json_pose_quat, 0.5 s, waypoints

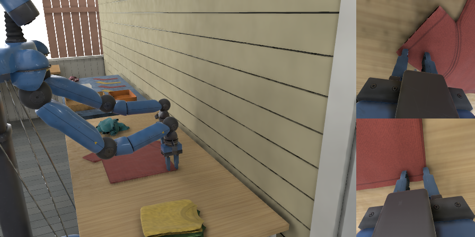R 630 -144 15, 1 0 -100, 100 1 1, 32. L 707 176 14, 0 0 -100, -100 -1 0, 32. Base. Camera 158 -1468 753, 34 88 -33, 93 -37 -3
{"right": {"position": [0.630, -0.144, 0.015], "rotation": [0.003, 0.702, 0.712, 0.003], "gripper": 0.032}, "left": {"position": [0.707, 0.176, 0.014], "rotation": [0.000, -0.710, 0.704, 0.000], "gripper": 0.032}, "base": [0.000, 0.000, 0.000]}

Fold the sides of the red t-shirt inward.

{"right": {"position": [0.625, -0.144, 0.013], "rotation": [-0.002, 0.705, 0.709, -0.001], "gripper": 0.018}, "left": {"position": [0.703, 0.175, 0.010], "rotation": [0.000, -0.711, 0.704, 0.001], "gripper": 0.025}}
